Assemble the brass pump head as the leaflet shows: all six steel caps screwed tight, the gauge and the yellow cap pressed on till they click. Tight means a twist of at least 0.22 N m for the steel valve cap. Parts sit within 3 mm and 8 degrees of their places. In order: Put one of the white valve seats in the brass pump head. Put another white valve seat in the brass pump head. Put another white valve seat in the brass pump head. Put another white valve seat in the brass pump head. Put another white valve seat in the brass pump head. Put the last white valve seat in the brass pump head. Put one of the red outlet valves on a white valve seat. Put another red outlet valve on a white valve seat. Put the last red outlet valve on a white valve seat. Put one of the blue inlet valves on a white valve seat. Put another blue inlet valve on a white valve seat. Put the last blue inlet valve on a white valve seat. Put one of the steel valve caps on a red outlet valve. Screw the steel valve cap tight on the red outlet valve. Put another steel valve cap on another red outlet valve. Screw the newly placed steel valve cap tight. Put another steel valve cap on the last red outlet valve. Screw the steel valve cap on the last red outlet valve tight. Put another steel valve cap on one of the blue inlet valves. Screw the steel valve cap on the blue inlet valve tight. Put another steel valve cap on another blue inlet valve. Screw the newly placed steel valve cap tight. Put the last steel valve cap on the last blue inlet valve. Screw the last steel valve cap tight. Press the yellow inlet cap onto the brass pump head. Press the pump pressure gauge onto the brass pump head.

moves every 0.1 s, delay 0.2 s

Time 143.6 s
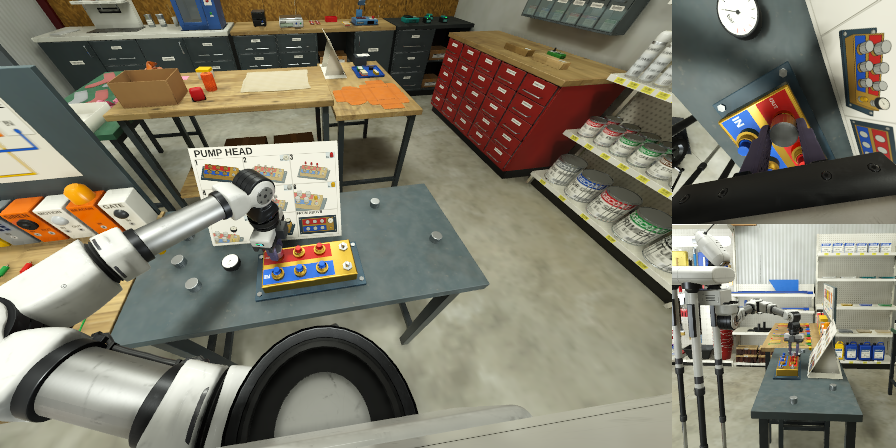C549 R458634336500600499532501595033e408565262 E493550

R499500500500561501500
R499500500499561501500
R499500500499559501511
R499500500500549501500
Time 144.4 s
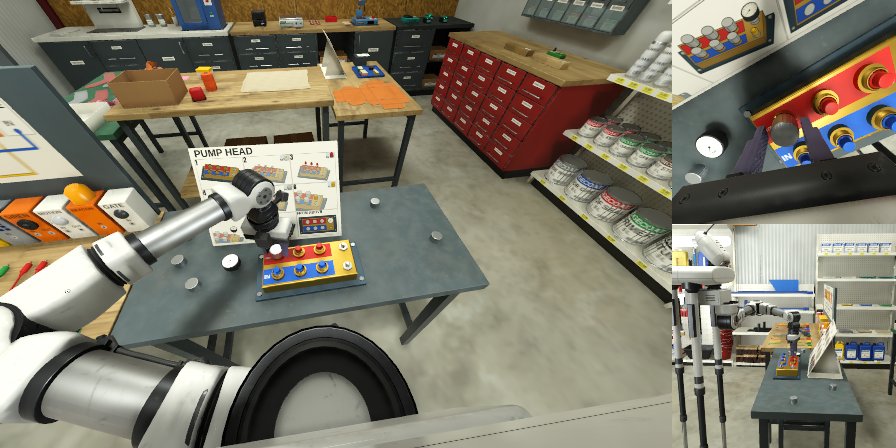C549 R457634337500600500599500487044e408567262 E493550

R500500500500446500500
R500501500500440500500
R500501500500439500500
R500500500500439500500
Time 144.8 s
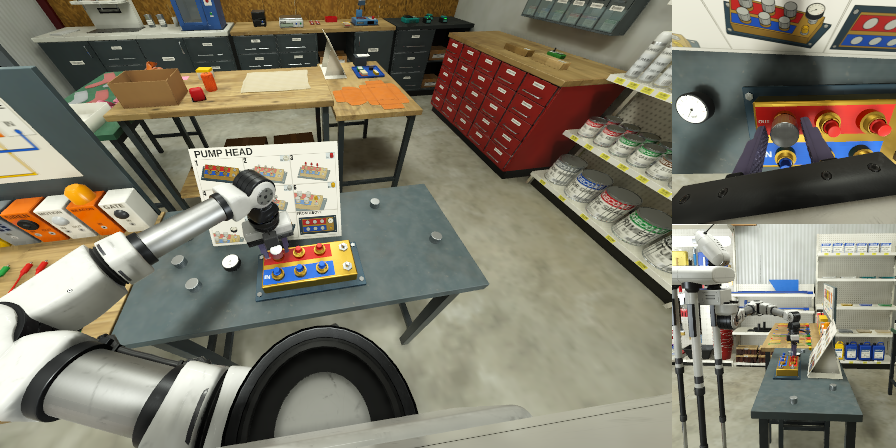C549 R457634336499600499583501556044e408567262 E493550

R500500500500439500500
R500500500501439500500
R500500500501439500500
R500499500501439500500
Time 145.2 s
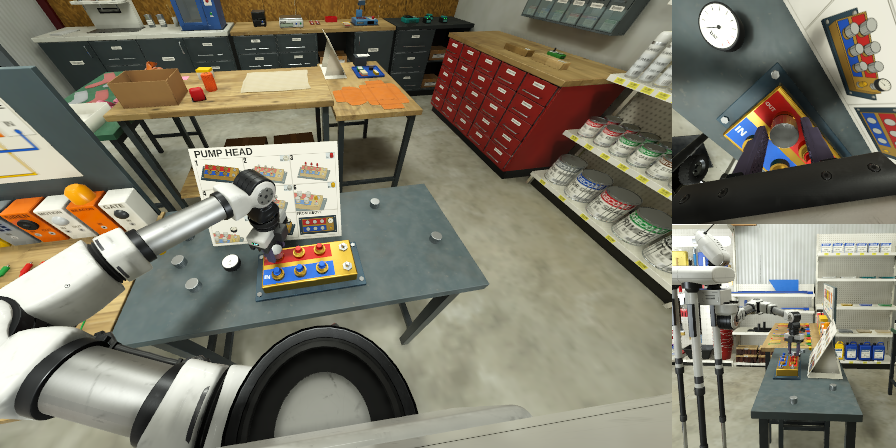C549 R457634337499600499508501600044e408564262 E493550

R500499500500439500500
R501500500500439499500
R500500500501439500500
R499500500501439500500e501496499
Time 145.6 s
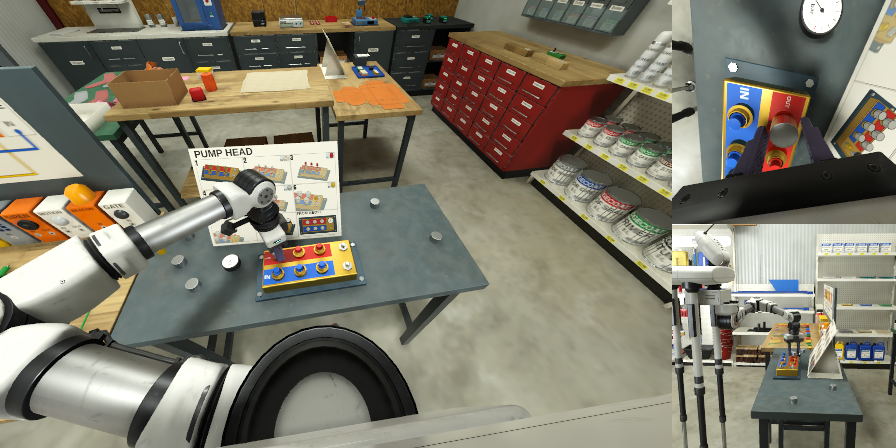C549 R457634337500600499427501569044e409561263 E493550

R500500500500439500500
R500500500500439500500
R500500500500439500500
R500500500501439500500
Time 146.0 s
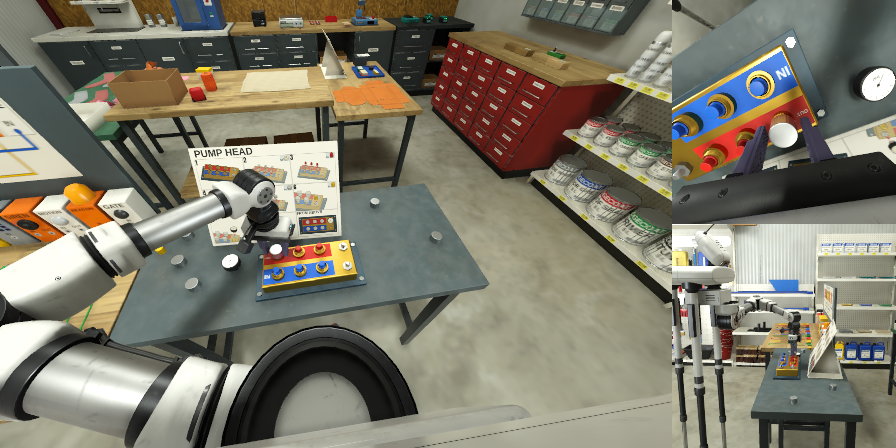C549 R457634336500600499401499486044e409558263 E493550

R500500500501439500500
R500500500500439500500e502493501
R500500500500439500500
R500500500500439500500
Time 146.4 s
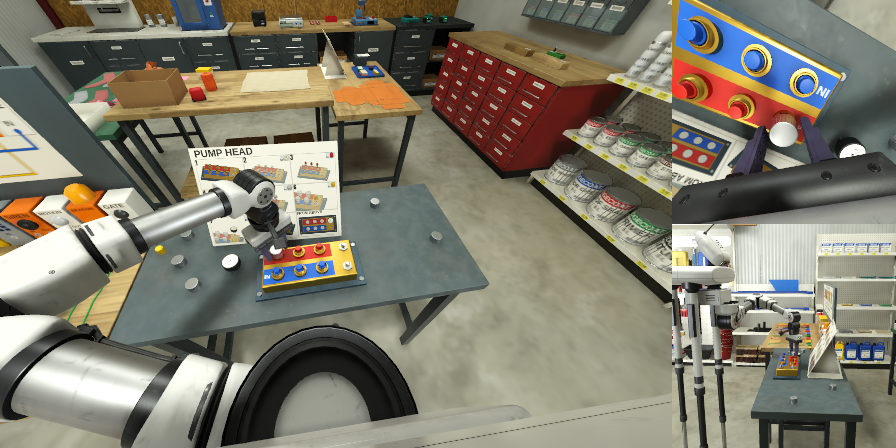C549 R457634336500600499449499414044e410554263 E493550

R500500500500441500500
R500500500500451500500e501494500
R500500500500465500478
R500500500500481500500
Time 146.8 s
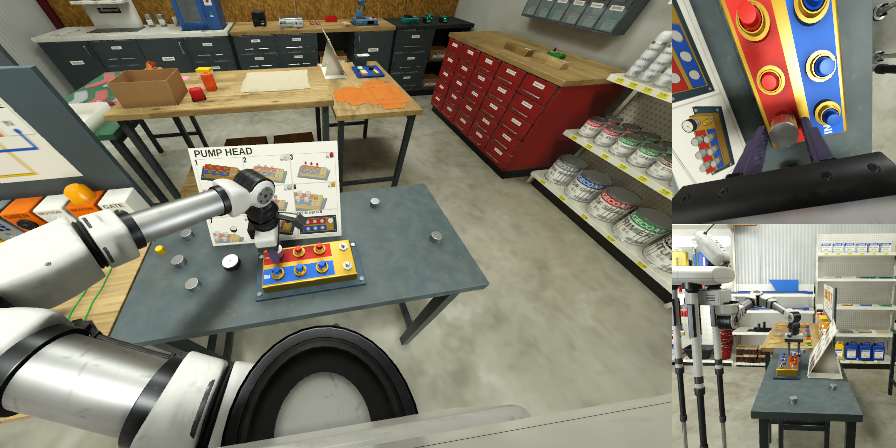C549 R457634337500600499529499404044e411551263 E493550

R500500500500493500500
hold
R500500501
hold
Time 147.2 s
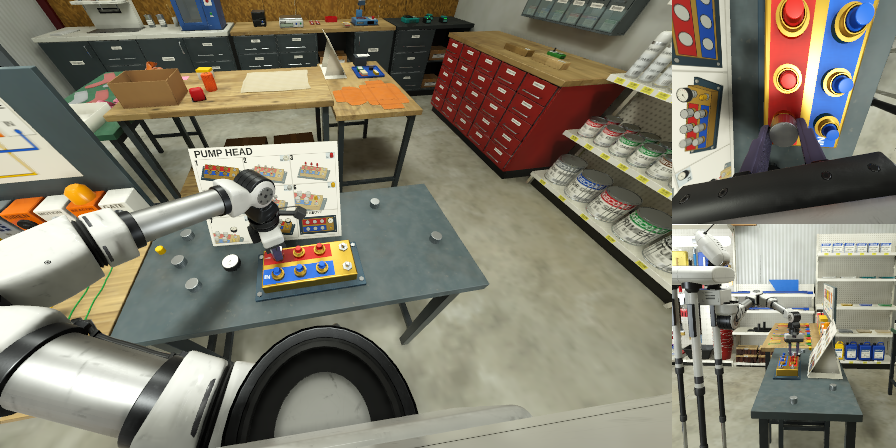C549 R457634336500600499545499411033e411550264 E493550

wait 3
R500500501500512500500
R500500501500527500500
R500500501500543500500
R500500501500555500500
R500500501500561500500
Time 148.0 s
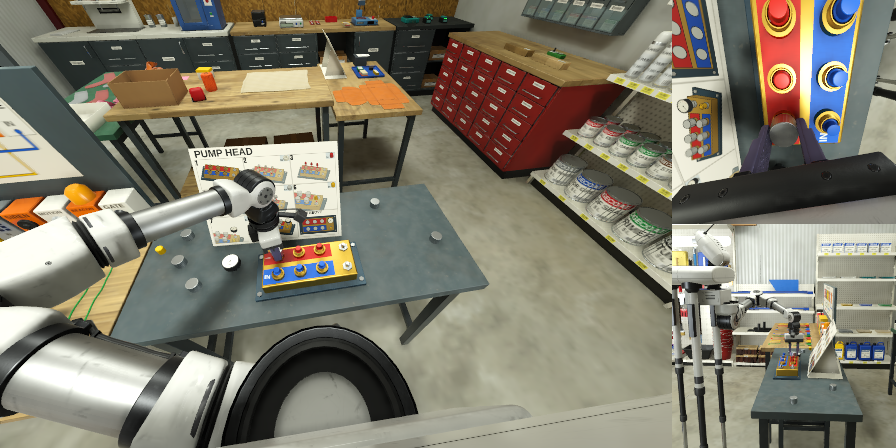C549 R457634336500600499521499402033e411552263 E493550

R500500500500562500500
R500500500500562500500
R500500500500561500500e497511498
R500500500500561500500
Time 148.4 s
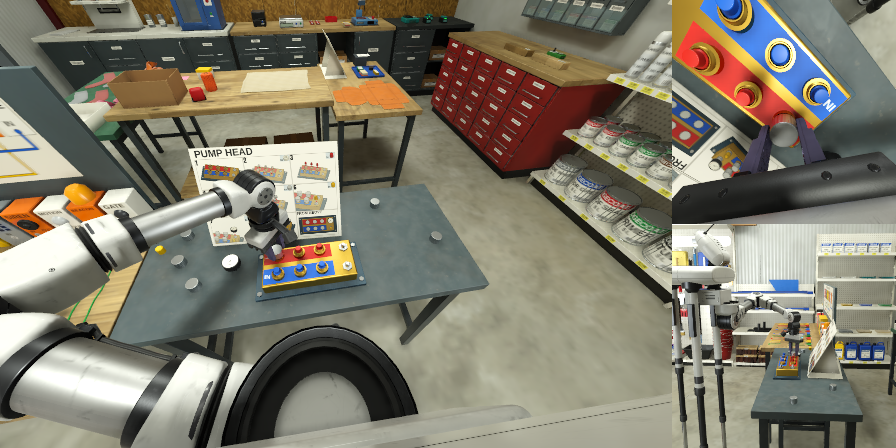C549 R457634336500600499438499421033e410556263 E493550

R500500500500561500500
R500500500499561500500
R500500500499561501500
R500500500500561501500
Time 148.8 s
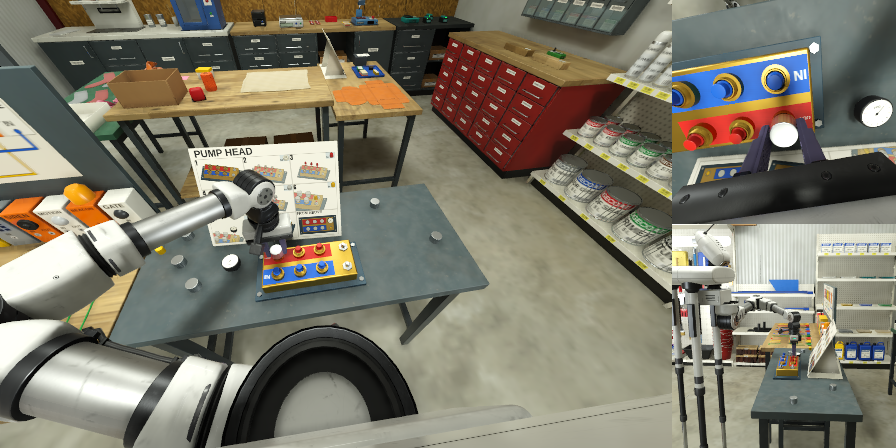C549 R457634337500600500400500499033e409559262 E493550

R499500500500561500500
R499500500500561500500
R499500500500561500500e499509500
R499500500500561500500
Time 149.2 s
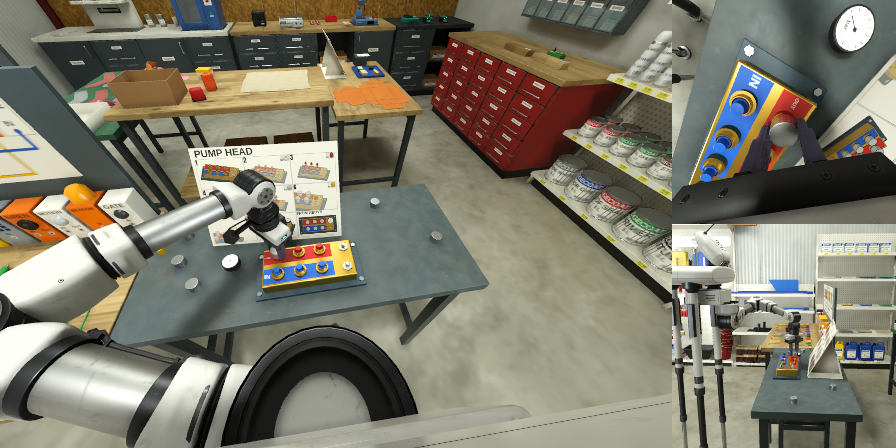C549 R458634337500600499437501578033e408562262 E493550

R499500500500561500500
R499500500500562501500
R499500500500562501500
R499500500500561500500
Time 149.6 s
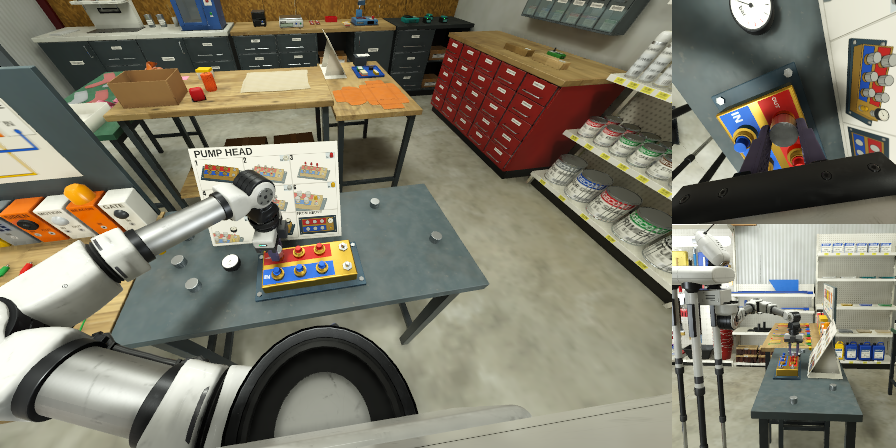C549 R458634336500600499521501598033e408565262 E493550

R499500500499561500500
R499500500499561501500
R499500501500559501511
R499500501500549501500e499506500
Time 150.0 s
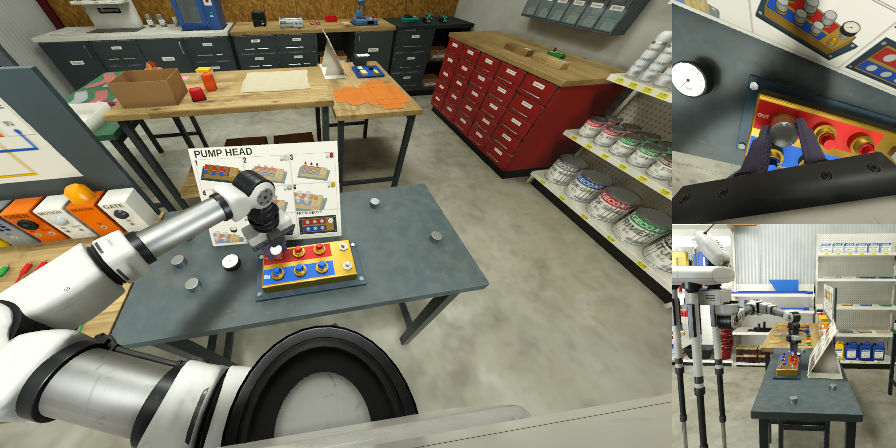C549 R458634336500600499590500544033e408567262 E493550

R499500501500533501500
R499500501500507501500
R499500501500483501500
R500500500500462500500
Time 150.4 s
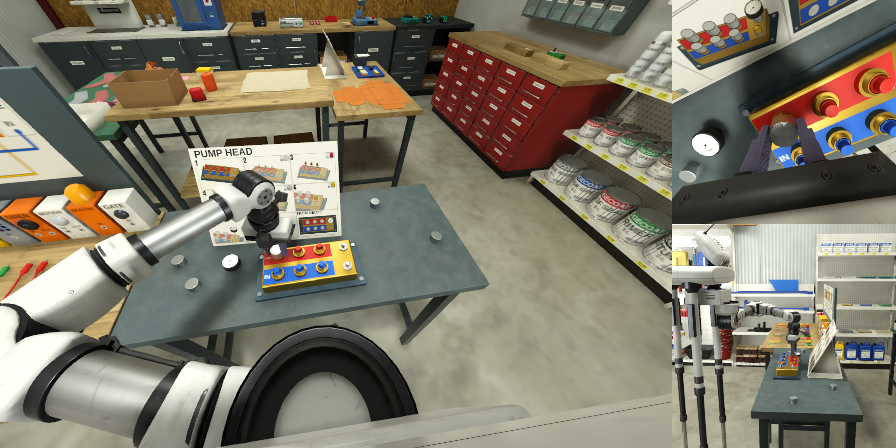C549 R457634336500600499599500485036e407568262 E493550

R501500500500448500500
R500500500500443500500
R500500500500443500500
R500500499500442500500
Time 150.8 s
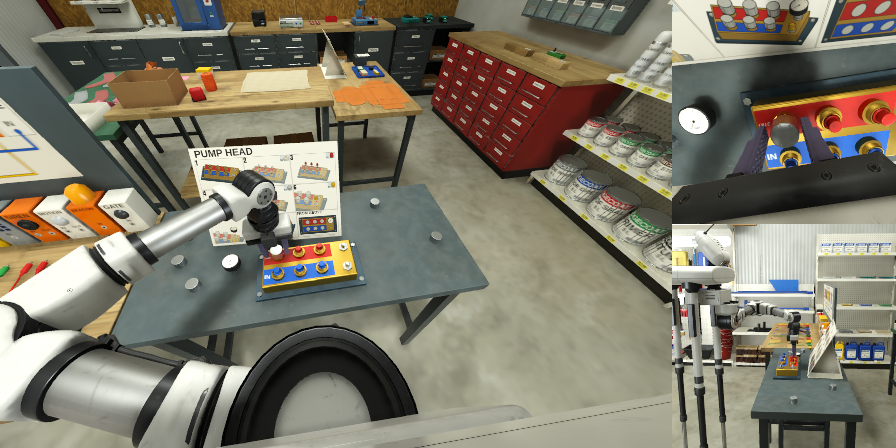C549 R457634337500600499590501543044e408566262 E493550

R500500500500442500500e500499500
R500500500501442500500
R500500500501442500500
R500500500500443500500
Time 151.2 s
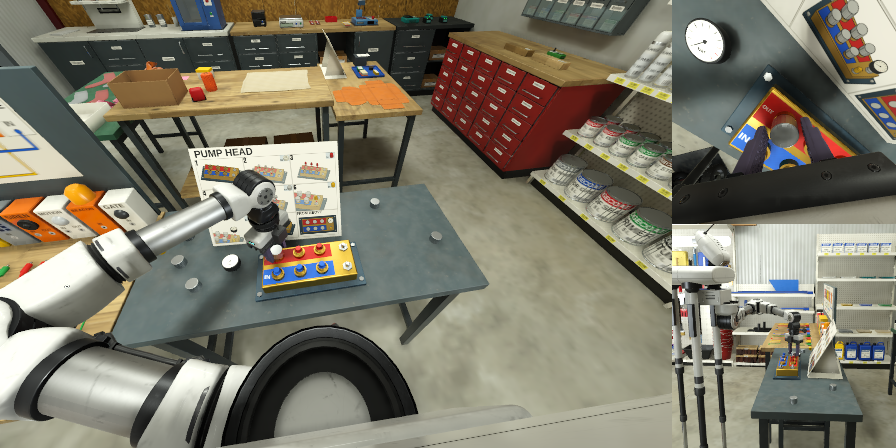C549 R457634337500600499527501596044e408565262 E493550

R501500500500443500500
R500500500500442500500
R500500500501442500500
R500500500501442500500
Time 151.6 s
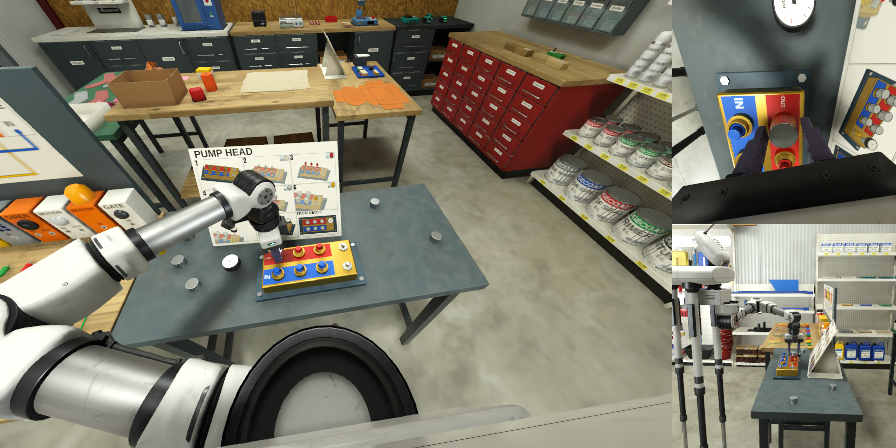C549 R457634336500600499446501584044e408562263 E493550

R500500500500443500500
R500500500500443500500
R500500500500444500500e501497501
R500500500500454500500
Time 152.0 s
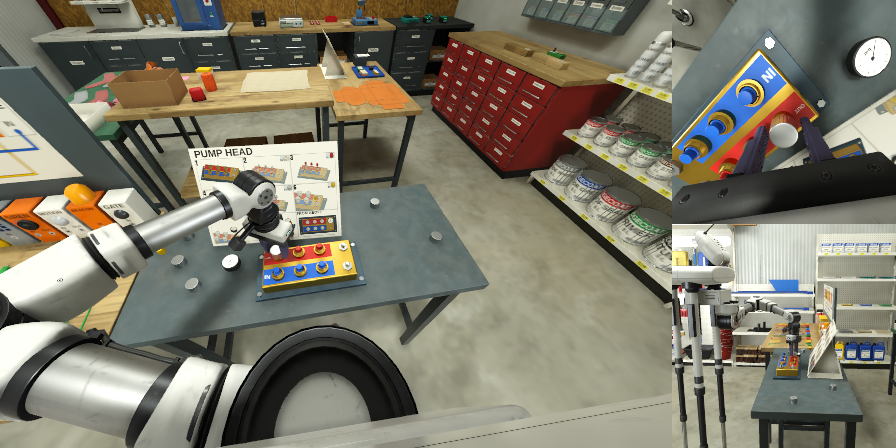C549 R457634337500600499401500515044e409559263 E493550

R500500500501467500478
R500499500501482500500
R500499500500493500500
R500500500
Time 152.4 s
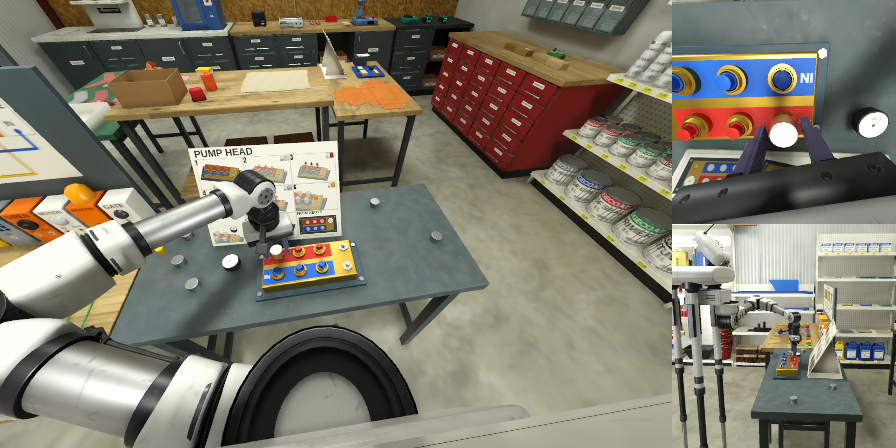C549 R457634337500600500410499457044e409558262 E493550

hold
hold
hold
hold
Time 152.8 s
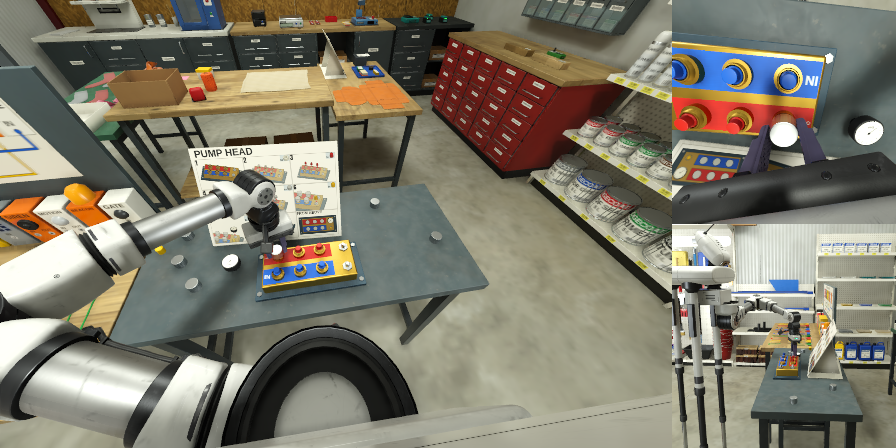C549 R457634337500600499411499454033e409558263 E493550

R500500500500512500500
R500501500500525500500
R500501500500540500500
R500501500500551500500
R500501500499556500500
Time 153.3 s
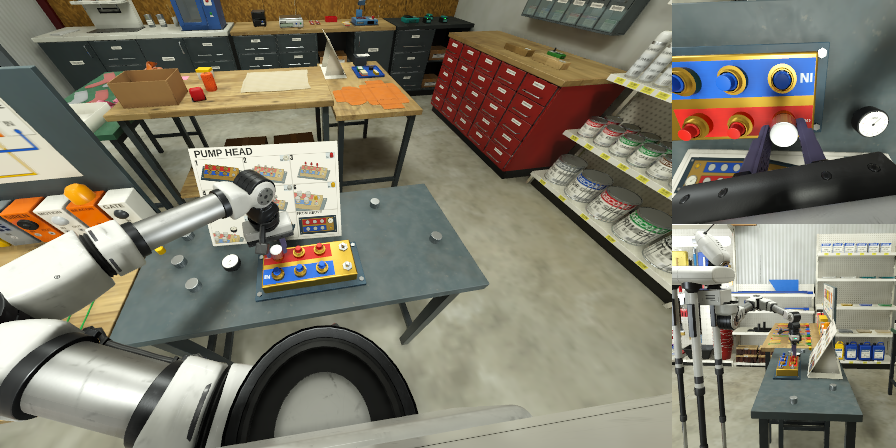C549 R457634337500600499403500477033e409559263 E493550

R499501500499557500500
R499501500500557500500
R499501500500557500500
R499501500500557500500
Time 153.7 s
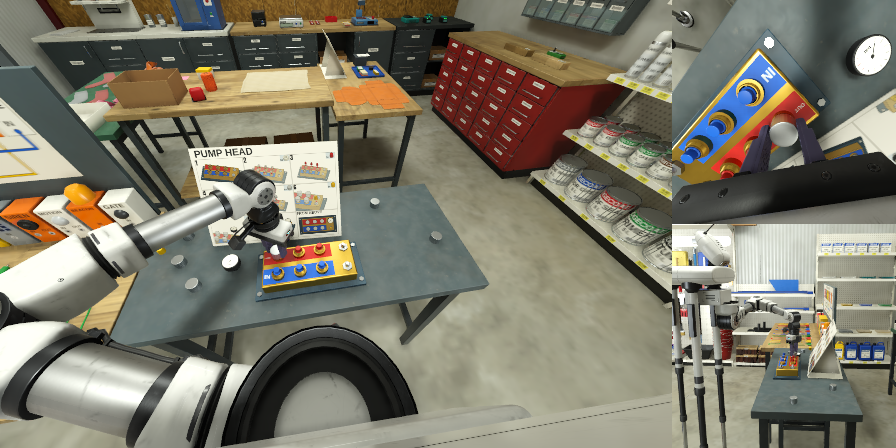C549 R457634337500600499417500555033e408561262 E493550

R499501500500557500500
R499501500500557500500e499509500
R499501500500555501500
R499501500500545501500
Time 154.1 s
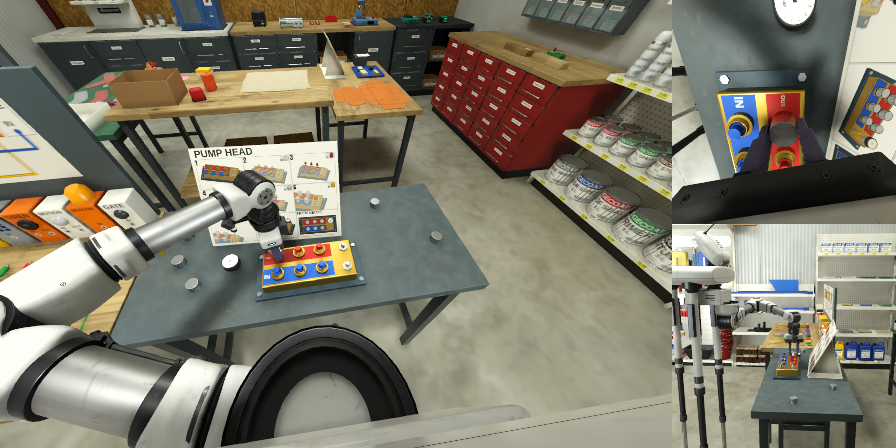C549 R458634337500600500485500599033e408564262 E493550

R499501500500534501500
R499501500499523500500
R499501500499515500500
R499501500500511501500
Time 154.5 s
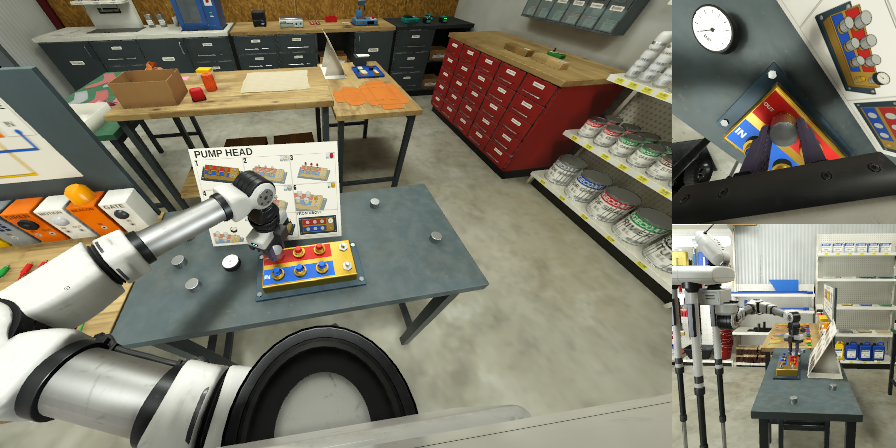C549 R458635336500600500544500590033e408566262 E493550

R499501500500510501500
R499501500500510501500
R499501500500511500500
R499501500500511500500
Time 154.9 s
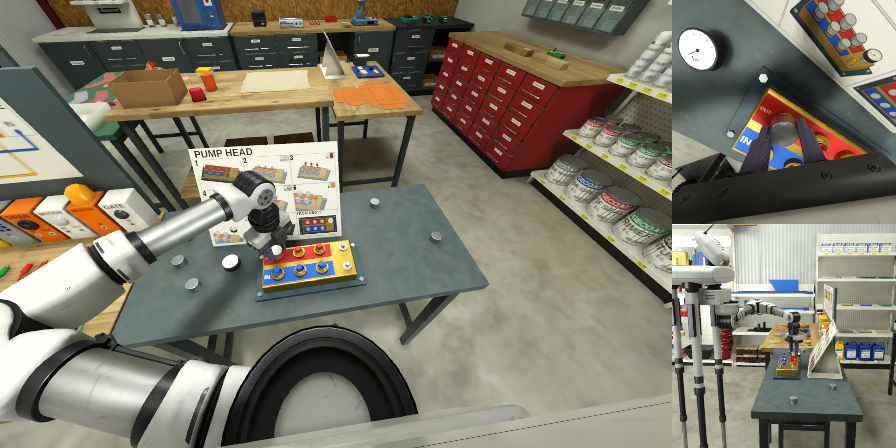C549 R458635336500600500558500581033e408566262 E493550

R499501500500510500500
R499501501500508500500
R499501500500506501500
R499501500500505501500
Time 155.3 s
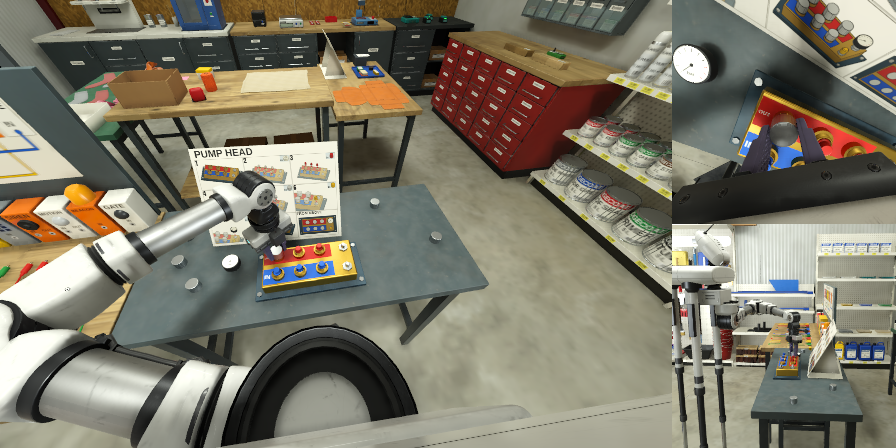C549 R457635336500600500569500572033e408566262 E493550

R500501500499504500500
R500501500499504500500
R500501500500504500500
R500501500500505500500
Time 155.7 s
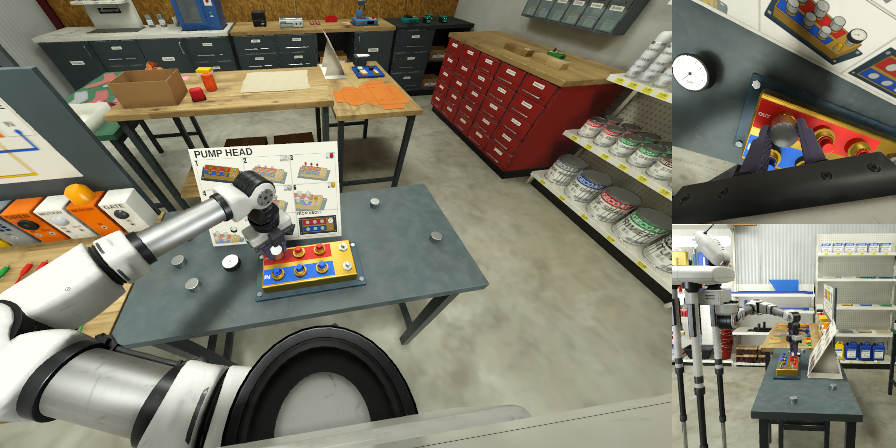C549 R457635337500600499573500568033e408566262 E493550

R500501500500505500500
R500501500500504500500
R500501500500504500500
R500501500500504500500
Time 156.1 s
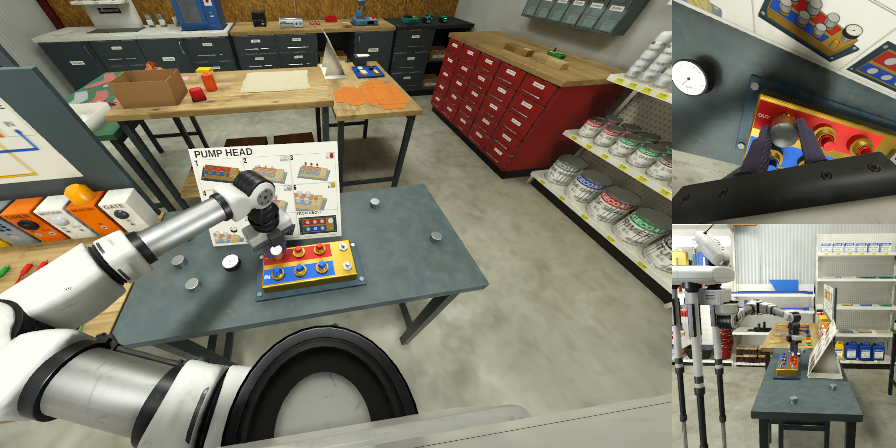C549 R457635337500600500577500564033e408566262 E493550

R500500500500505500500
R500500500500507500500
R500500500500510500500
R500500500500511500500
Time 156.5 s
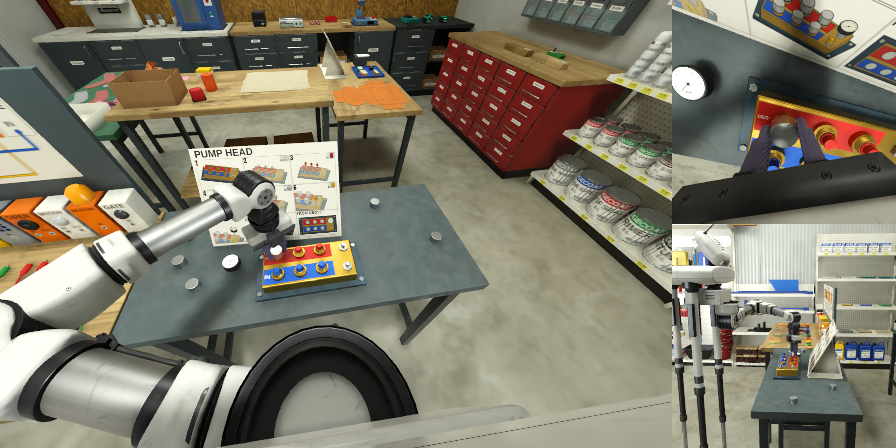C549 R457635337500600500581500559033e408566262 E493550

R500500500500510500500
R500500500500511501500
R500500500500512501500
R500500500500497500500
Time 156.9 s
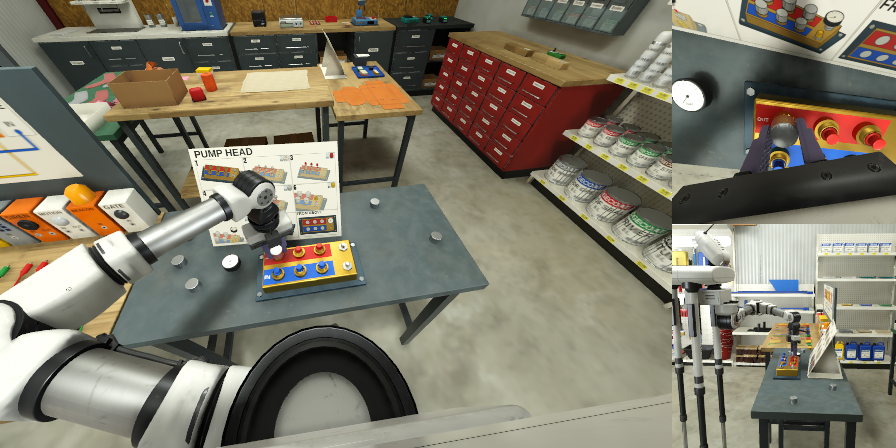C549 R457635337500600499588500547033e408567262 E493550

hold
hold
hold
hold
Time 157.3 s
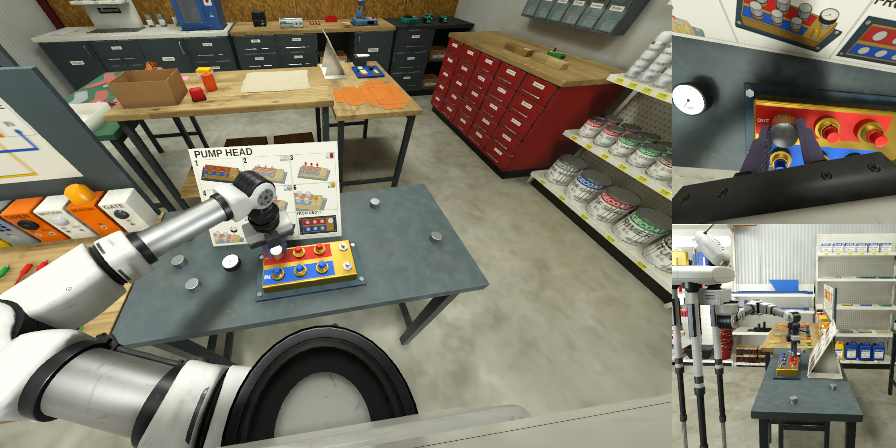C549 R457635337500600500588500547033e408566262 E493550

R500500500500499500514
hold
hold
hold
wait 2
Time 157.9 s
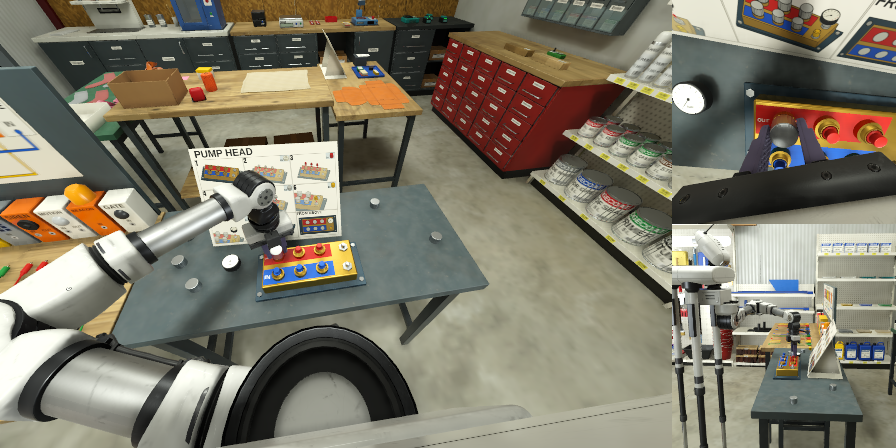C549 R457635337500600500588500547046e408566262 E493550

R500498500500500500504
R500491500500500499500
R496483499500497499500
R486480495500486500500
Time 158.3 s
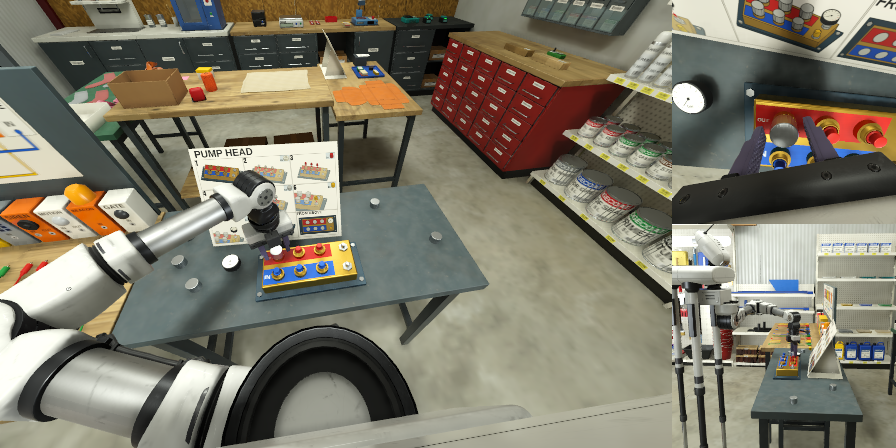C549 R457634337500600500588500547050e408566262 E493550

R475483492500474500500
R464492489500463500500
R458500488500457500500
R456505487500454500500
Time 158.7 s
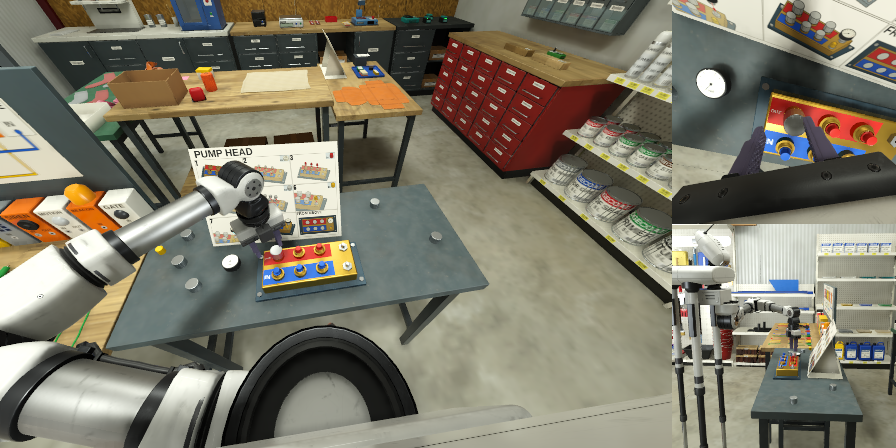C549 R450627334500600500573500569050e407562253 E493550

R456507486500453500500
R456507486500453500500
R456507486500453500500
R456507487500453500500
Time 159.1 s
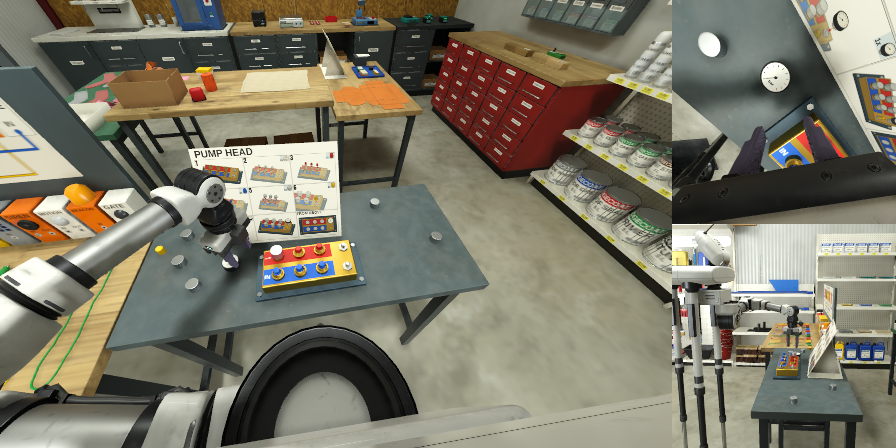C549 R431629329500600500513500599050e408561241 E493550

R456507486500454500500
R456507486500454500500
R458509487500455500500
R465513489500459500500
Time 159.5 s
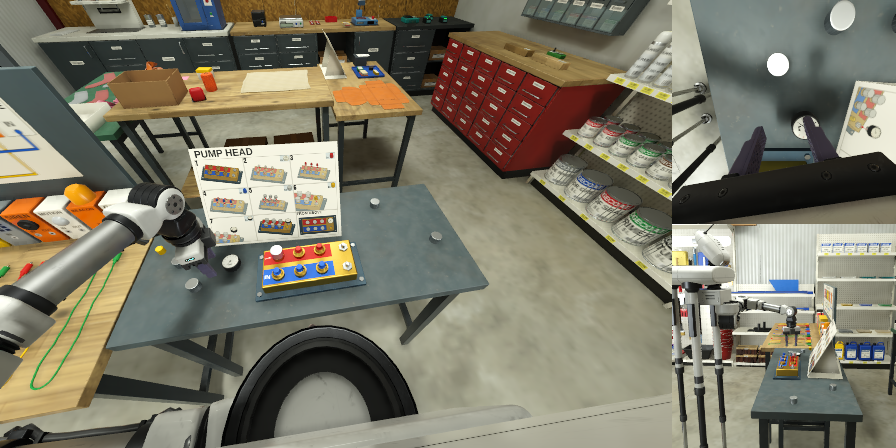C549 R413632323501600500447501585050e409561233 E493550

R473516492500467500500
R484516496500480501500
R493514498500492501500
R499508499500498500500
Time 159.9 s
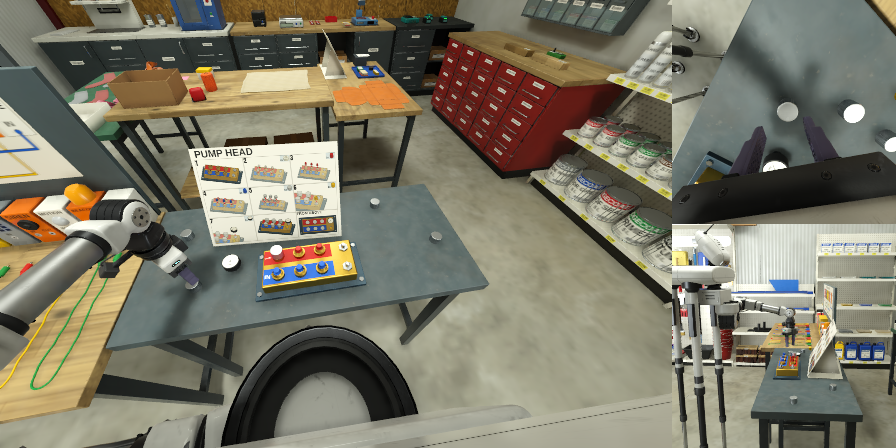C549 R399637319501600500410501544050e409563231 E493550

hold
hold
R501504502
R502509503
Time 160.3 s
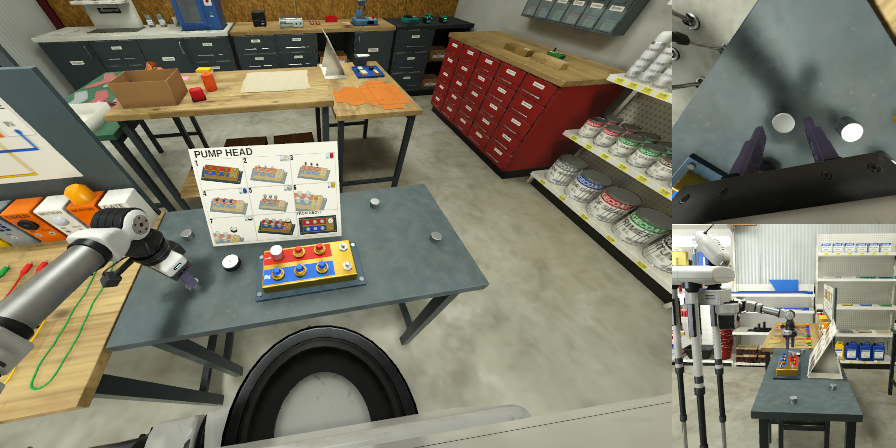C549 R398640318501600500409501541050e409564231 E493550

R502513502
R501515501
R500515500
R500513500e499510500
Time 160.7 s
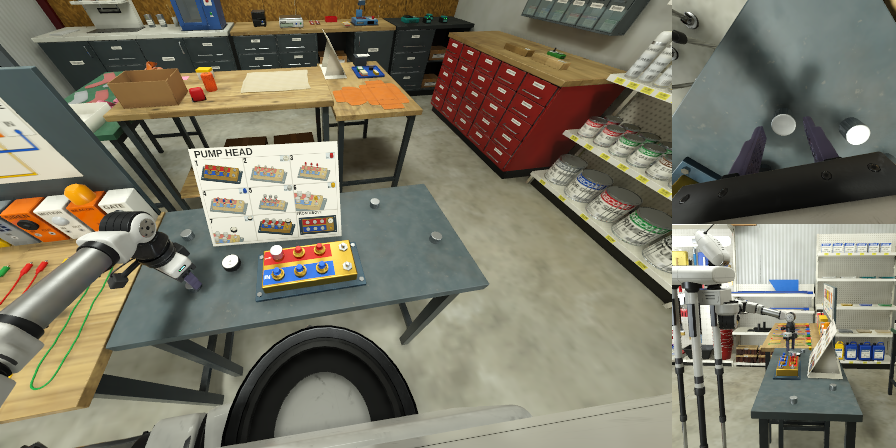C549 R399645319501600500409501541050e408566232 E493550

R500510500
R500507500
hold
R500501500
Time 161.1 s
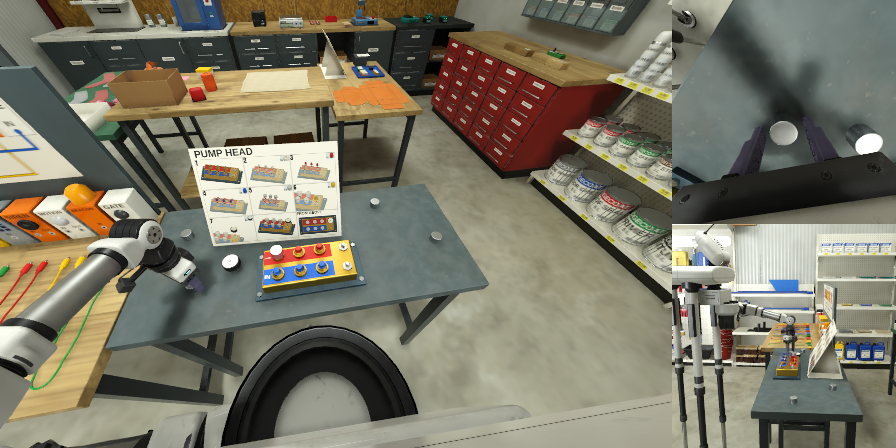C549 R399650319501600500409501541050e408569232 E493550

R500500500500500501472
hold
R500500500500500500500
hold
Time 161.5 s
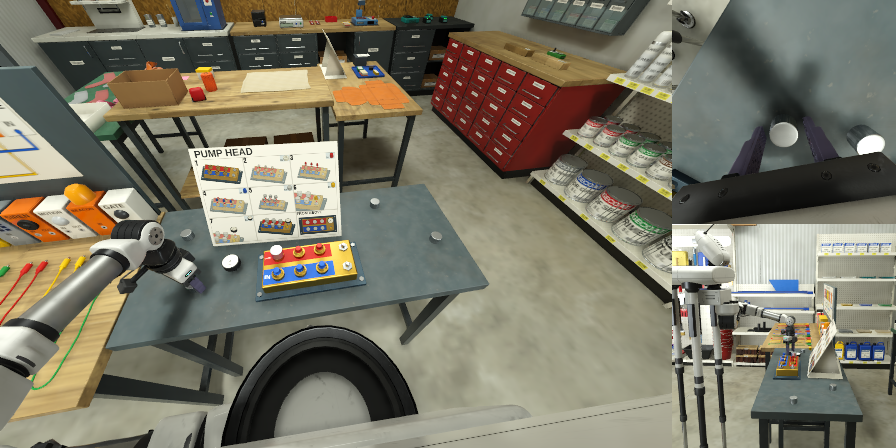C549 R399650319500600500409500541047e408569232 E493550

hold
hold
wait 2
R500492500
R502483501500498500500
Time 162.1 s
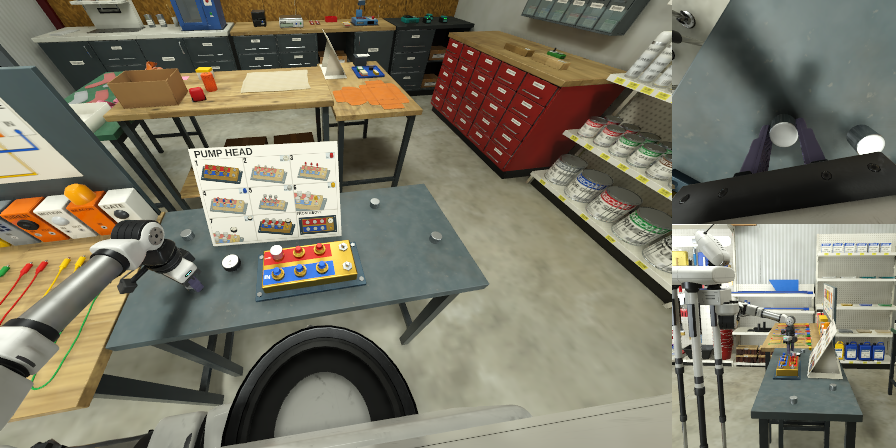C549 R399650319500600500409500541033e408569232 E493550

R510475503500490500500
R520472505500480500500
R533474509500470500500
R543478512500463500500
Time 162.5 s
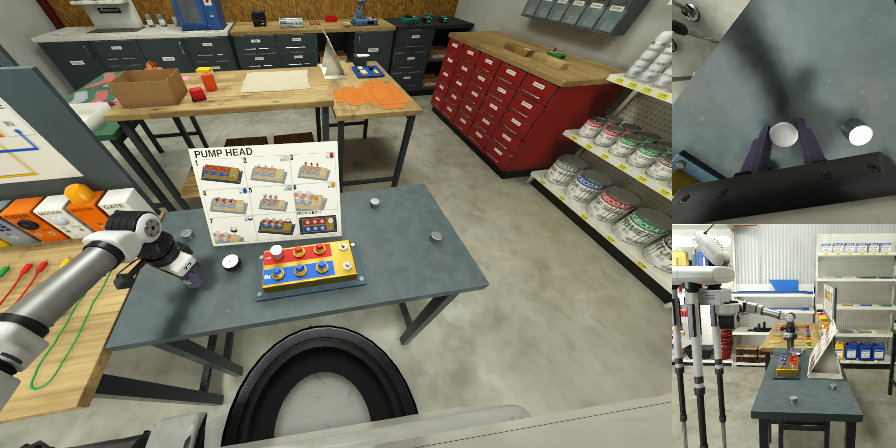C549 R403641320500600500404500527033e408564232 E493550

R547482513500460499500
R548484513500459499500
R548485513501458499500
R549485514501458500500
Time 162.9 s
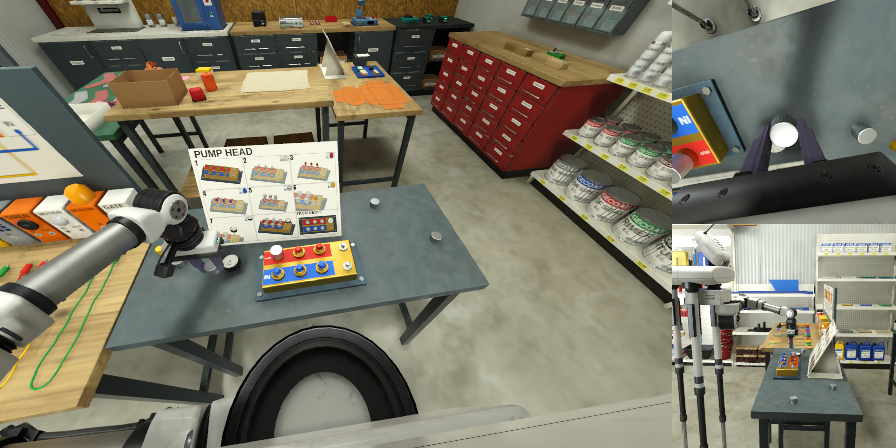C549 R422633325500600500404500471033e409556238 E493550

R549485513500459499500
R549484513500459499500e503487528
R549484513500458499500e500499528
R548485513500458499500e503497532
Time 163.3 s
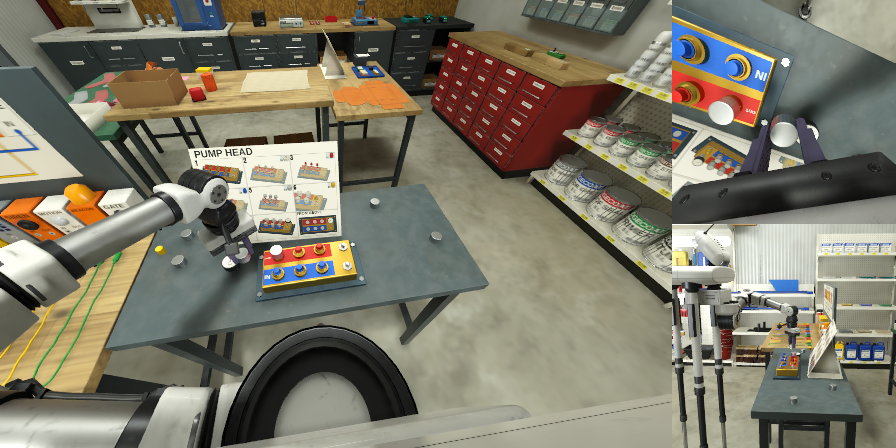C549 R443626331500600500438500422033e410548249 E493550

R548486514500459499500e503500534
R548489513500460499500e505500537
R541500511500463499500e507499535
R531511509500468499500
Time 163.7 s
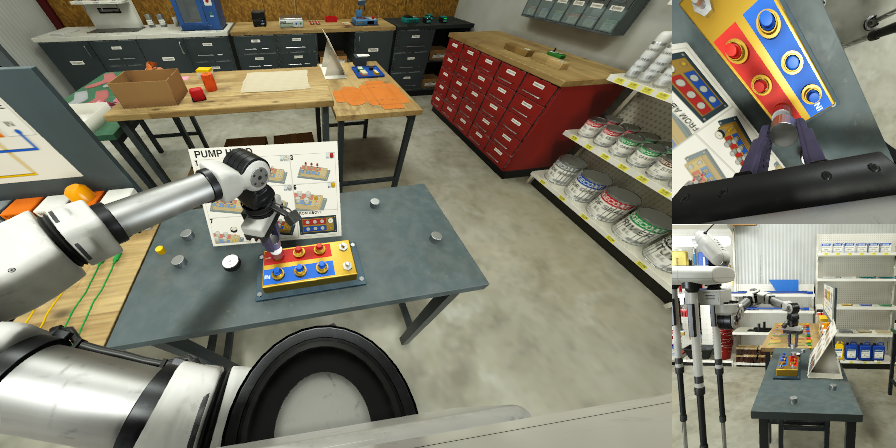C549 R463620337500600500493500400033e412548263 E493550

R518516505500480500500
R507515502500490500500
R501509500
R500503500
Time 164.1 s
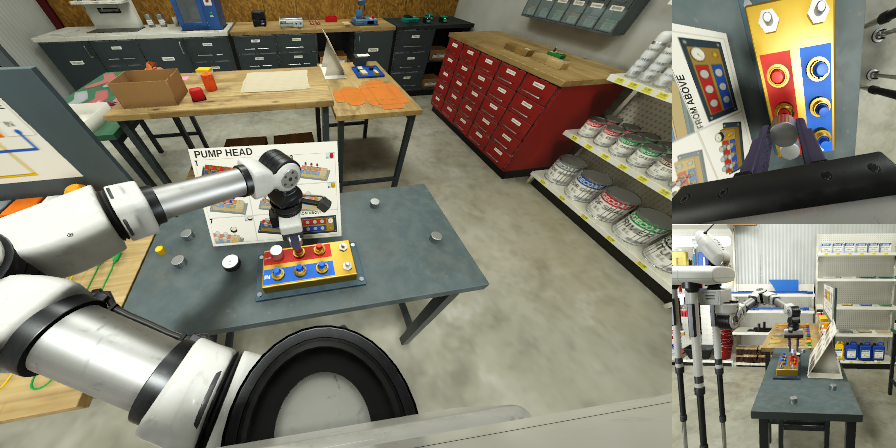C549 R472626339500600500525500403033e414548272 E493550

hold
R500500500
hold
R500502499
R501505499
R501508500
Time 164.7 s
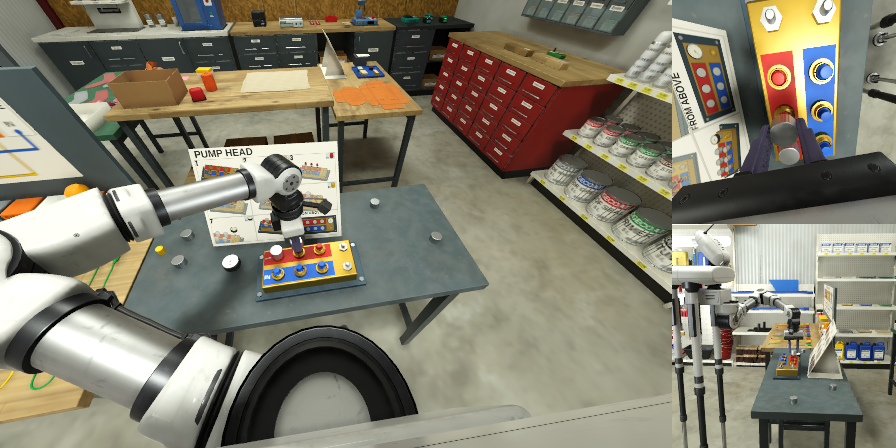C549 R472627339500600500526500403033e414548273 E493550

R500510500
R499512499
R500511500500502500500
R500508500500512500500
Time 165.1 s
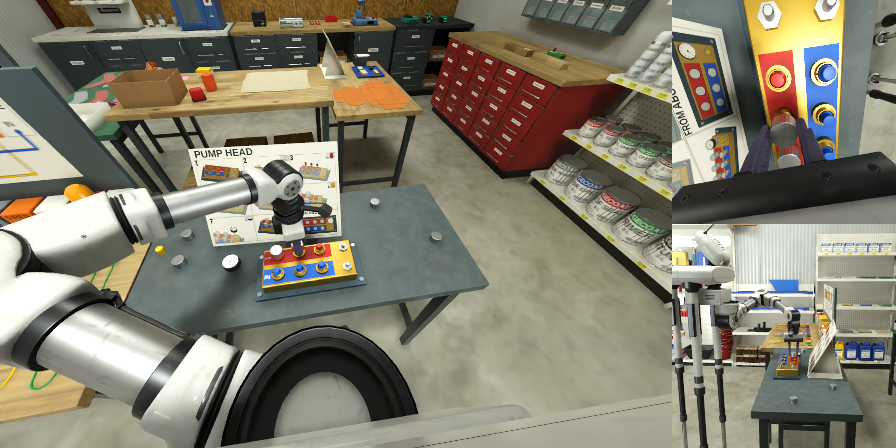C549 R472631339500600500526500403033e414550273 E493550

R500505500500526500500
R500502500500542500500
R500502500500554501500
R500502500500560501500
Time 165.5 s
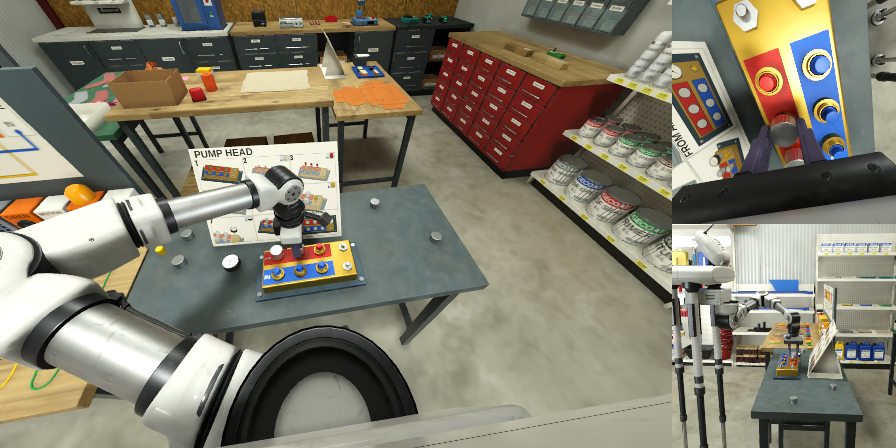C549 R472634339500600499490500400033e413553274 E493550

R500502500500561500500
R500502500500561500500
R500502500500561501500
R500502500500561501500e498513501
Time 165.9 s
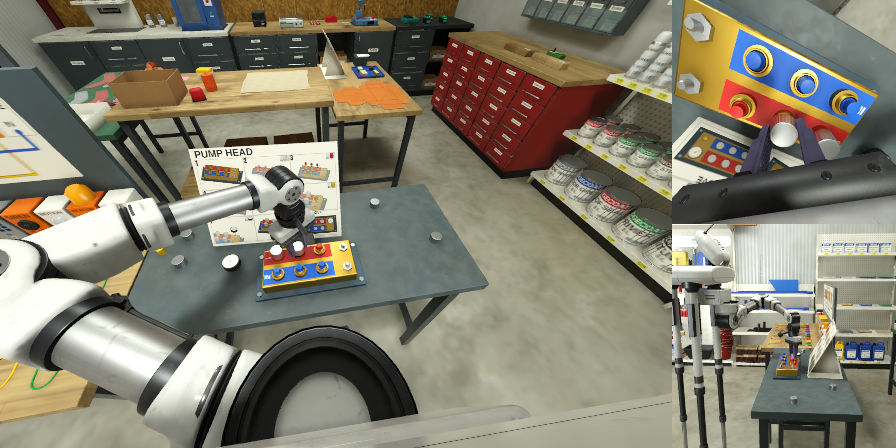C549 R472634339500600500417500444033e412556274 E493550

R501502500500562501500
R501502499500562501500
R501502499500561501500
R500502499500561501500
